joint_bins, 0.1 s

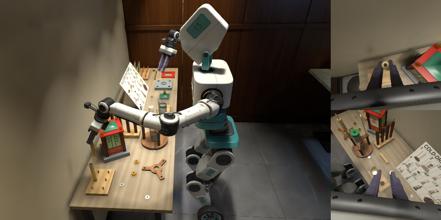R joints 125 86 -85 126 -64 89 3, 360 -279 367, 36 35 -87, 71 -71 0, 28. L joints 101 48 -93 69 -93 68 16, 682 362 265, 50 -4 -87, -9 -100 0, 19. Torso joints 335. Base. Camera 214 1249 1060, 7 -83 -56, -100 -6 -3

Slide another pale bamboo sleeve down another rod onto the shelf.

128 128 128 127 128 128 128 56 135 127 131 131 131 136 126 17 127 128 128 128
